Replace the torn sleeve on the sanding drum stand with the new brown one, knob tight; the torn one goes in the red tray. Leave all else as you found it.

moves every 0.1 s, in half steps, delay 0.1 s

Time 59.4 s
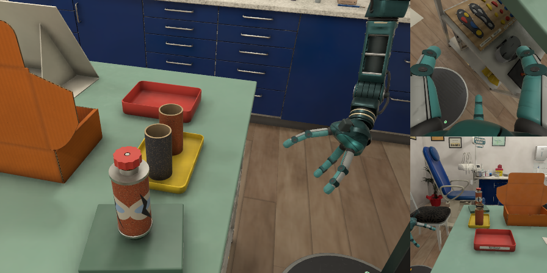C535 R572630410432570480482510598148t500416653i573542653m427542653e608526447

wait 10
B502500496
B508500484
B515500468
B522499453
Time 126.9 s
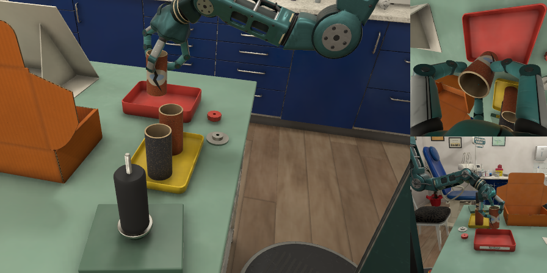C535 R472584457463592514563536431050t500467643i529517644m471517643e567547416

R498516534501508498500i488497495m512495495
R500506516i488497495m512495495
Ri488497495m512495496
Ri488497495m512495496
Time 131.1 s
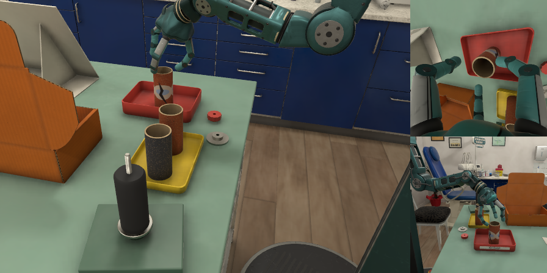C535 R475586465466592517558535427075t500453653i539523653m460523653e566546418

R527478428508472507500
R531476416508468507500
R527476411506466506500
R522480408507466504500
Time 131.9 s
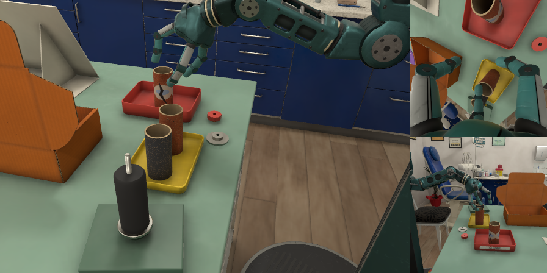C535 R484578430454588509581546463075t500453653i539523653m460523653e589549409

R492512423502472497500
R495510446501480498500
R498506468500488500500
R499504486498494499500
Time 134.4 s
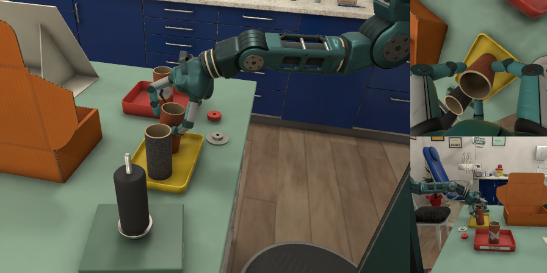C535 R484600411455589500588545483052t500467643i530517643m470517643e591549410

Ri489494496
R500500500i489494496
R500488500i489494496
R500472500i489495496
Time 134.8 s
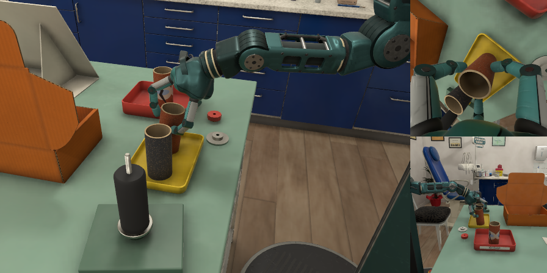C535 R484600411455589500588544483050t500468643i529517643m471517643e591549410

R500446500501498503500i489495496m512494496
R501426498501496505500i488495496m512494496
R501406491501494510500i488495496m512494496
R499396483501492510500i488495495m512495495
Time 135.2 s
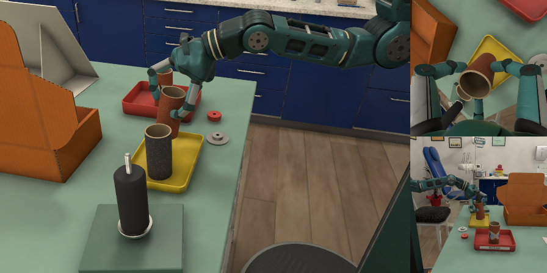C535 R484587411453588500587547485050t500468643i529517643m471517644e593549410

R500396469500490507500t500504499i488495495m512495495
R497402454499488506500i488495495m512495495
R494414436498488503500i488495495m512495495
R492426420497486501500i488496495m512495495
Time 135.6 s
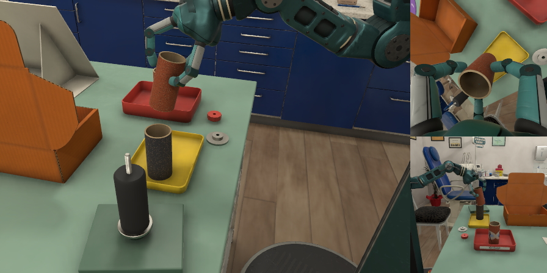C535 R484565403448585496585552492050t500467644i529517643m471517644e591549410

R490438408498484499500i488496495m512495495
R486450403499484497500i488496495m512495495
R483458399499482495500i488496496m513495495
R480462397498480492500i488496496m513495495
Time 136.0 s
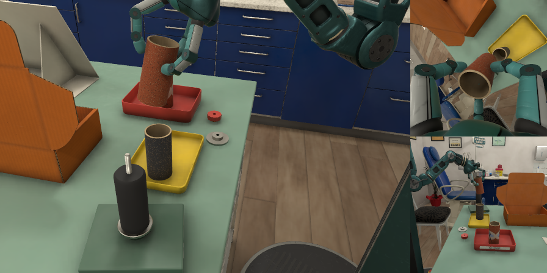C535 R481552383449586490586551501050t500467644i529517643m471517644e580549408

R476466395501480491500i488496496m513495495
R475474397502480489500i488496495m513495495
R478490396504478486500i487496495m513496495
R482506398504476486500i487496495m513496495
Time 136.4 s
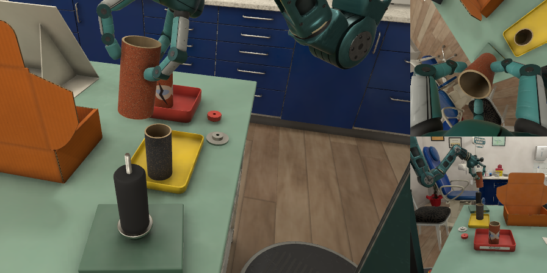C535 R477546360458589484588544515050t500467644i529517643m471517644e563545398

R487520416503478488500i487496495m513496495
R494530440503484490500i487497495m513496495
R498532468501490494500i487497495m513496495
R502530489i487497495m513496495
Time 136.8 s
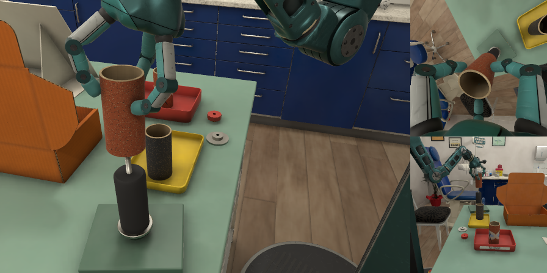C535 R475551344469593482589535528050t500467644i529517643m471517644e555541389

R502530501t500504499i487497495m513496495
R501528503500500500500i487497495m513496495
R499518502i487497495m513496495
Ri487497495m513496495
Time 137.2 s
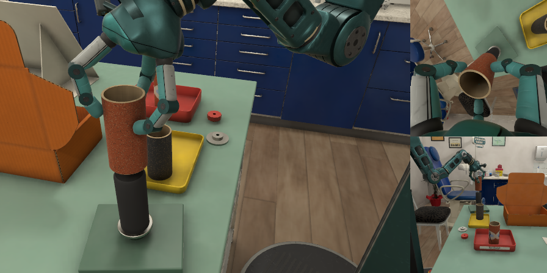C535 R475557343470594482589535529050t500467644i529517643m471517644e556542390

Ri487497495m514496495
Ri487497495m514496494
R500500500i487497495m514496494
R498506499503500499500t500503499i487497495m514496494
R496512500504500498500i487497495m514496495
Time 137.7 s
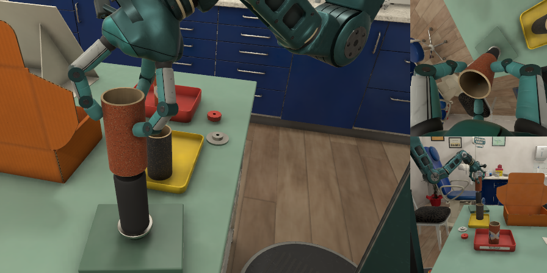C535 R475558343469593482589535529050t500467644i529517643m471517643e557542391

R496518500i487497495m514496495
R498522499501500498500i487497495m514496495
R502526501i486497495m514496495
R502530501i486497495m514496495
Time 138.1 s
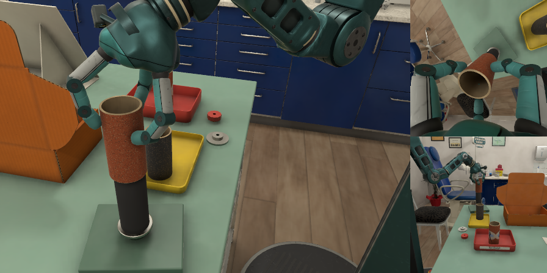C535 R474562343471594484590533530050t500467644i529517643m471517643e557542390

R502544501i486497495m514496495
R500560500i486497495m514496495
R500574500i486497494m514496494
R500578500i486497494m514496494
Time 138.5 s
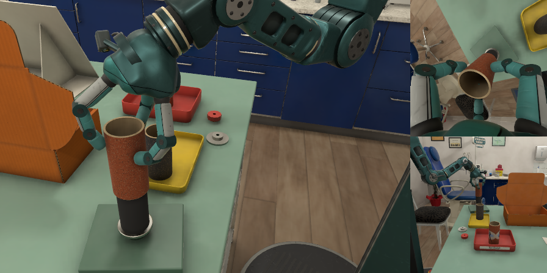C535 R474571343471594484590533530050t500467644i529517643m471517643e559543392

R500568500i486497494m514496494
R500554500i486497495m514496494
R502538501i486497495m514496495
R502522501i486497495m514496494
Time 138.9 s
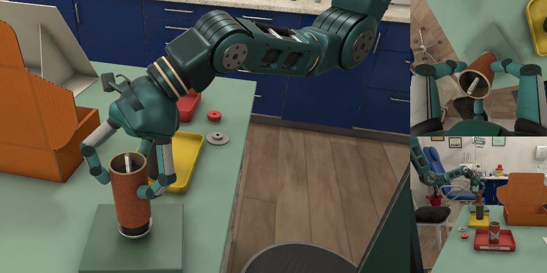C535 R474586343471594484590533530050t500467644i529517643m471517643e562544394

R500510500i486497495m514496494
Ri486497495m514496495
Ri486497495m514496495
Ri486497495m514496495
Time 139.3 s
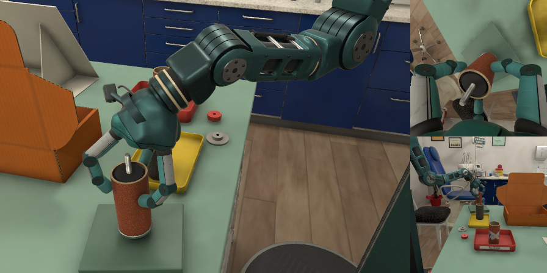C535 R474589343471594484590533530050t500467644i529517643m471517643e562544394

Ri490497496m511497496
R500500500500502500500t500501500i496499499m504499499
R500500500498504499500t500499501i500500501m500500501
Rt500498502i501500502m499500502
Rt500499502i501501503m499501503
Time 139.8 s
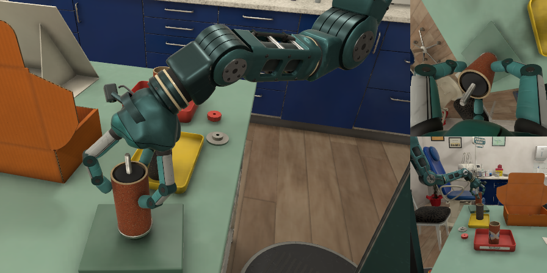C535 R474589343471594483590533528052t500466645i530517644m470517644e562544394

Rt500498503i501501504m499501504
Rt500495507i505503508m495503508
Rt500491506i508504506m492504506
hold
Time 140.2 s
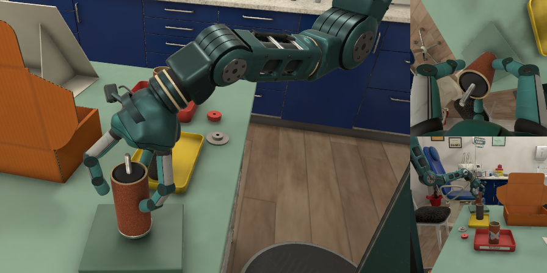C535 R474589343471594483590533528062t500461651i534520651m465520651e562544394

Rt500494501i504502501
R500494500m498501500
R500482500
R500464500
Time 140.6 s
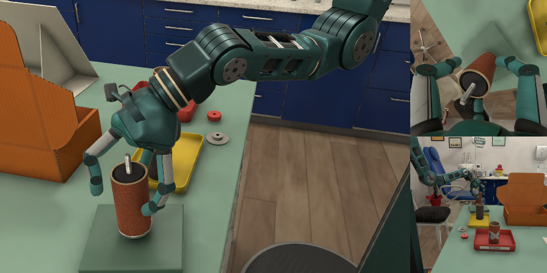C535 R474588343471594483590533528074t500454653i539523653m461523653e562544394

R500438500
R500424500t500505495i496498495m504498495
R500428500t500510490i491495488m509495488
R502446504501502498500t500512486i489494485m511494485
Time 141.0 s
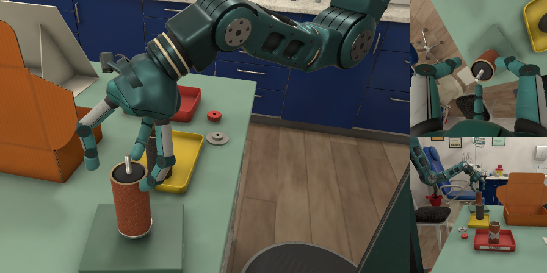C535 R474575343471594483590533528068t500457650i536521650m463521650e561544393

R509466512501506498500t500511488i490494489m510494489
R519478527499512497500t500506497i500500501m500500501
R535482551500520493500t500495505i501501500m499501500
R549478571499528490500t500497502i498499498m502499498
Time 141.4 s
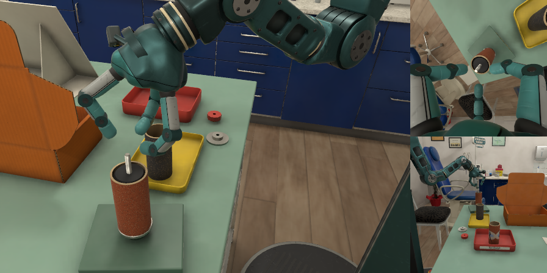C535 R477568347471595485592531522047t500469639i528516640m472516640e561544393

R556480585499534490500t500499496i498499496m502499496
R558482590500538488500t500505494i498499498m503498498
R557486595500538488500t500505496i498499499
R555492596500538488500
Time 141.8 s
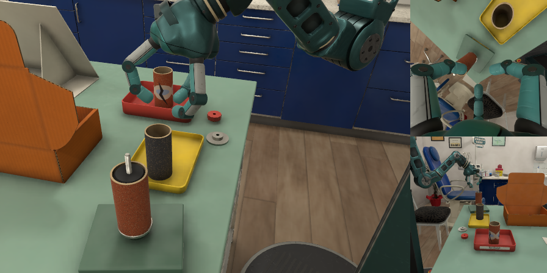C535 R489563366475596490597525498044t500469637i526515637m474515637e568546399

R554502597500538488500t500502500
R551514598501538487500t500498501i498499499m502499499
R545528597501536487500t500501500i500500501m501500500
R538544593500536488500t500501500i500500501
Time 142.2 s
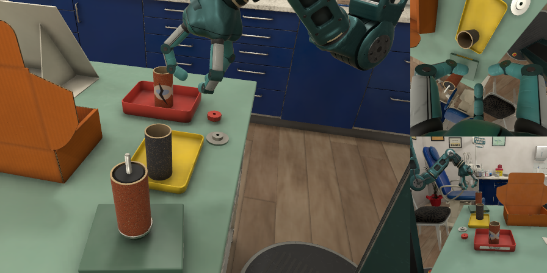C535 R500565386482598495594516471040t500470637i524514636m476514636e576548405

R532560587500538488500
R526572578502538489500
R521582571502536489500
R518588564501536491500
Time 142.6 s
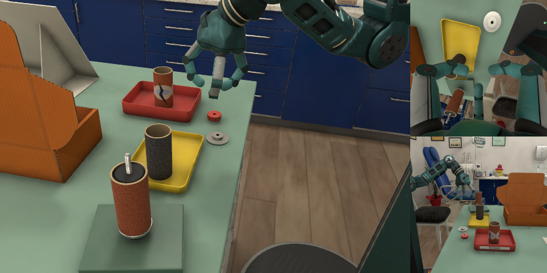C535 R507578405489599499584509446040t500472637i524514637m476514636e586549410

R517590561499536490500i500500499
R516588559499536490500
R515582553501534491500
R513568545501528494500
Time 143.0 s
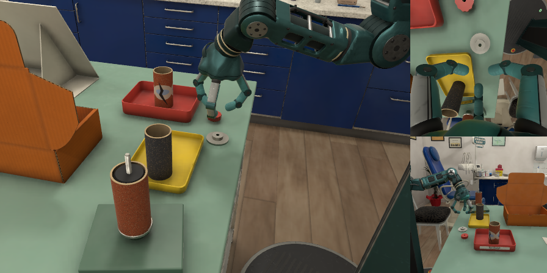C535 R511598418497600499567502425040t500472637i524514636m476514636e590549410

R511546532500520496500
R508526519502512497500
R503510507
hold
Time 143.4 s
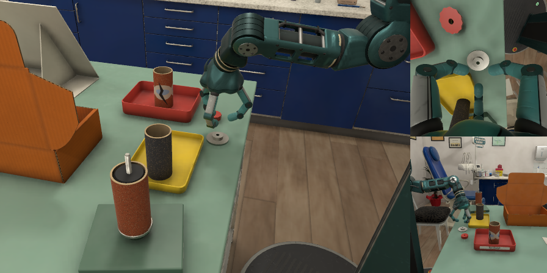C535 R513607424500600500556500417040t500472637i524514636m476514636e589549410

R500500500
hold
hold
R500508500t500501500i499500500m501499500
R499518502t500503498i496498498m504498498
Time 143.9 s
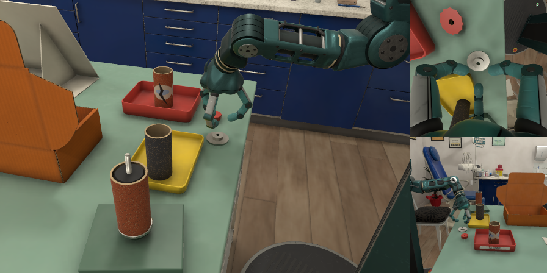C535 R513607424500600500556500417040t500472637i524514636m476514636e589549410

R499534502t500501499i499499499m501499499
R497546501t500503499i497498499m504498498
R500546500t500500501i501501501m499501501
R500536500
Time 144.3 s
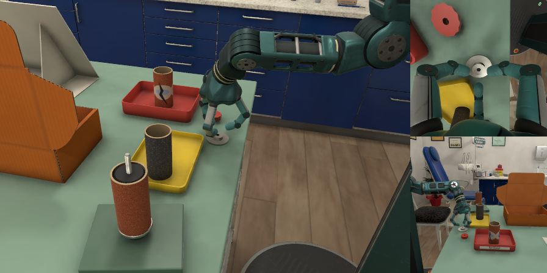C535 R513615424500600500556500417034t500474635i522513635m479512635e588549410

R500526500
R500518500t500502501i498499501m502499501
R500508500499504502500t500505500i494496500m504498500
Ri496498500
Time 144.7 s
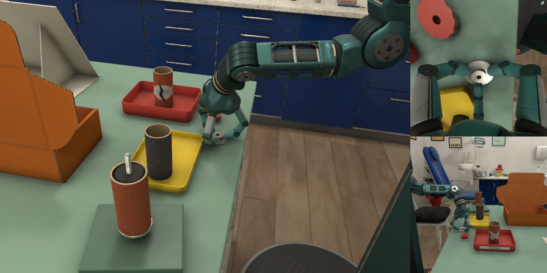C535 R513620424500600500556500417034t500475636i522513636m478513636e587549410

Rt500504500i496498500m504498500
R500502500500498500500t500503500i501500500m504498500
R500502500500500500500t500503500m504498500
Rt500498500i499500500m501500500
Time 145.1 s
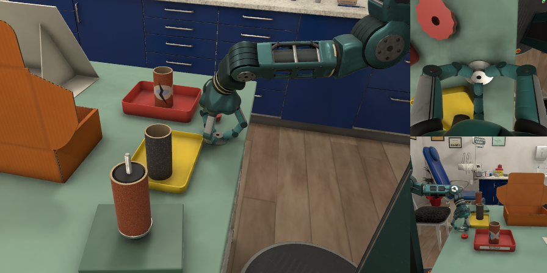C535 R513620424499600500556500417025t500480636i519511636m483510636e588549410

R500502500501502498500t500500499i495497498m503498498
Rt500503497i492495496m506497496
Rt500505497i491495495m508495495
R500500500
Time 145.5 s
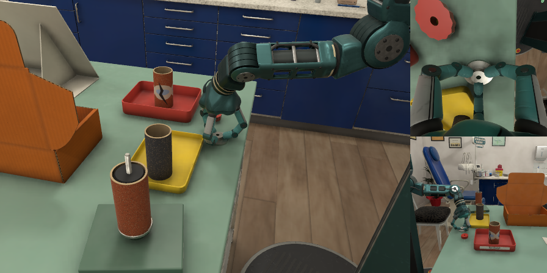C535 R513620424500600500555500416023t500480635i517510635m484509635e587549410

R500498500
R500488500
R500472500499500502500
R499448495500502504500
R497430486500502507500
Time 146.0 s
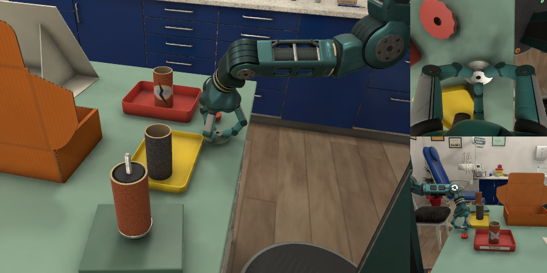C535 R513617424500600500555500416022t500480635i517510635m484509636e588549410

R486420466500502512500
R474416445500502512500
R466426428498500511500
R460438418497500510500
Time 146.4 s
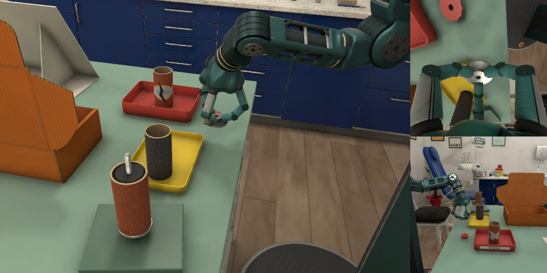C535 R510601417492600501553505415022t500480635i517510635m484509636e589549410

R460444411496500507500
R458446410495500504500
R458446410495500501500
R459444413
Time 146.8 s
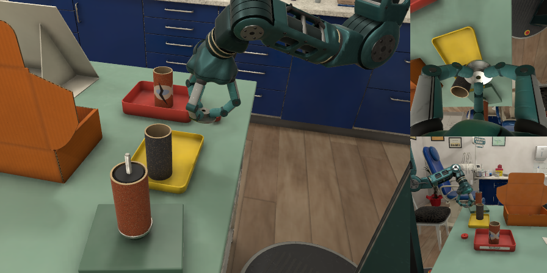C535 R501588399486599499553506415022t500480635i517510635m484509636e579549407

R461438414497498498500
R460438415497498498500
R458440414498498496500
R459446413500498493500
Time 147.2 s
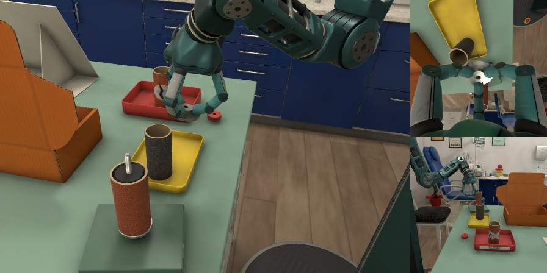C535 R493576380486599496553504415022t500480635i517510635m484509636e563545397

R455456408501498491500
R452470404501498491500
R452486404502498489500
R454498410504496489500
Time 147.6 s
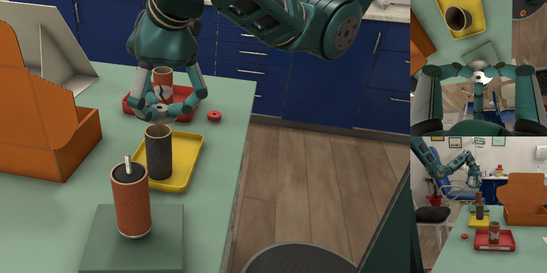C535 R483567360492600497554502416022t500480635i517510635m484509636e547535382

R462506426503496490500
R476512451501498494500
R488516477501500498500
R497516493
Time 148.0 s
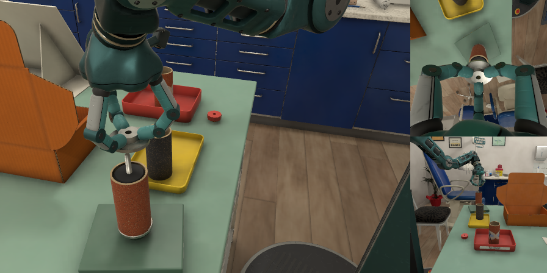C535 R475568344500600500556500417022t500480635i517510635m484509636e536521370

hold
hold
R499500502
hold
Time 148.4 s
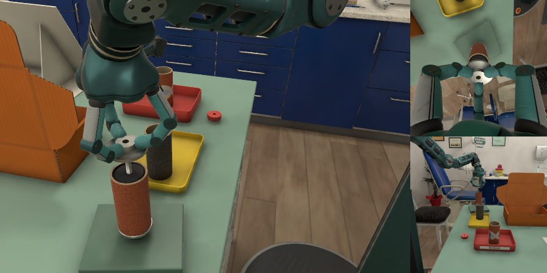C535 R475570343500600500556500417022t500480635i517510635m484509636e536520369

R500500500
R503500499
R503502499
R502506501
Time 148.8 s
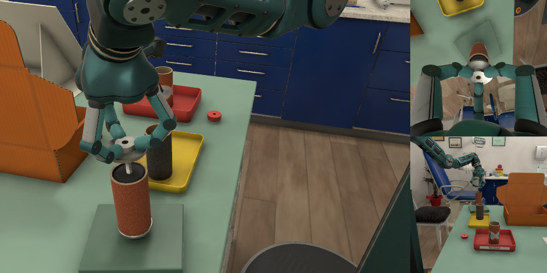C535 R475570343500600500556500417022t500480635i517510635m484509636e536520370

R500508500
R500510500
R500510500
R500510500
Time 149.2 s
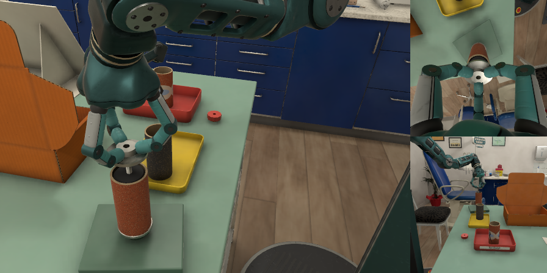C535 R475572343500600500556500417022t500480635i517510635m484509636e536520370

R500510500
R500508500
R502510501
R502510501
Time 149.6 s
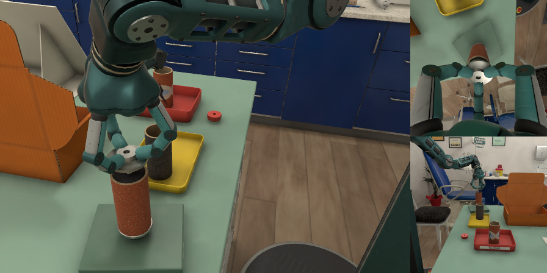C535 R475574343500600500556500417022t500480635i517510635m484509636e536521370

R500510500
R500508500
R499508502
R499510502
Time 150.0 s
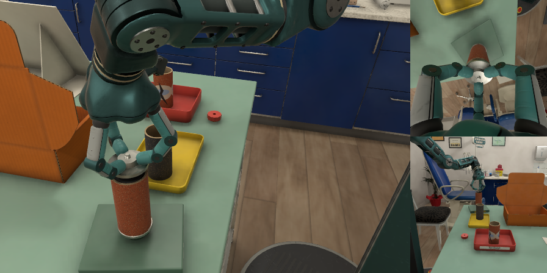C535 R475577343500600500556500417022t500480635i517510635m484509636e536521370

R500510500
R500508500
R502508501
R502506501
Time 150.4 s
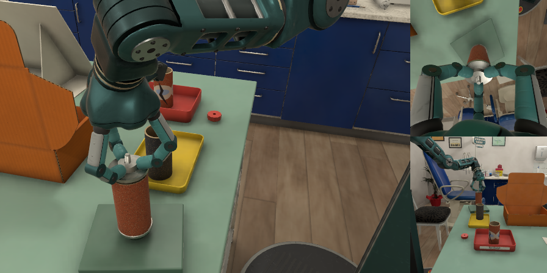C535 R475579343500600500556500417022t500480635i517510635m484509636e536521370

hold
hold
R500500500500498500500t500503499i494497497m505496496
R500500500500496500500t500501500i498499499m502499499
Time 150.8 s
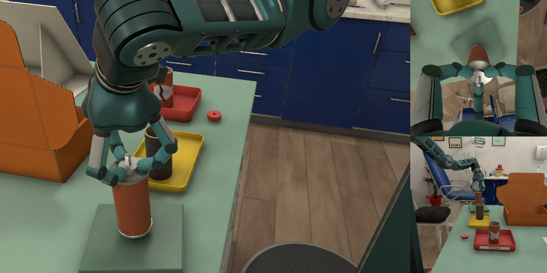C535 R475580343500600500556500417022t500480635i517510635m484509636e536521370

R500498500500496500500t500499500i501500500m499500500
Rm499501500
R500500500t500498500i501501500m498501500
Rt500497500i502501500m498501500
